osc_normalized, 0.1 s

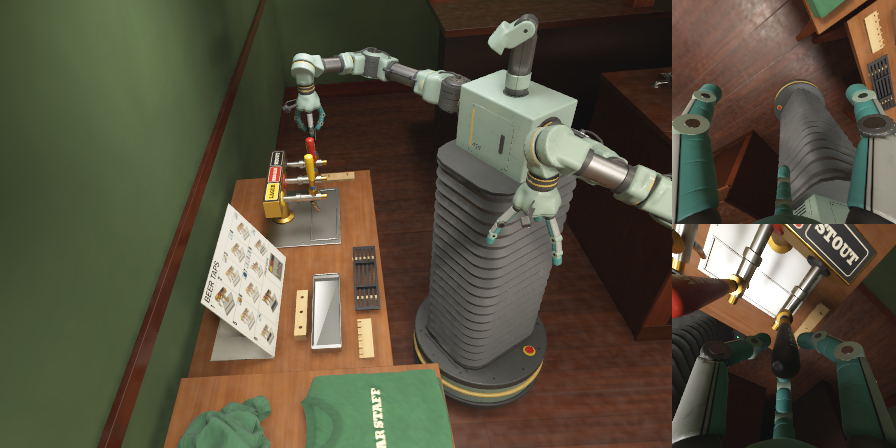R 395 -586 329, 0 -1 -100, -42 -91 1, 36, tips 0 -26 147, 23 13 146, -22 13 146. L 334 358 450, 0 0 -100, 84 -54 0, 142, tips 0 82 147, 71 -41 147, -71 -41 147. Base. Camera 1059 855 1204, -34 -68 -65, -86 51 -8

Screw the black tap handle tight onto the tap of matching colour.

[0.001, 0.005, 0.000, -0.001, 0.005, 0.271, 0.49, 0.000, 0.000, 0.000, 0.000, 0.000, 0.000, 0.000, 0.000, 0.000, 0.000, 0.000, 0.000, 0.000, 0.000, 0.000, -1.00, 0.000, 0.000, 0.000, 0.000, 0.000, 0.000, 0.000, 0.000, 0.000, 0.000, 0.000, 0.000]
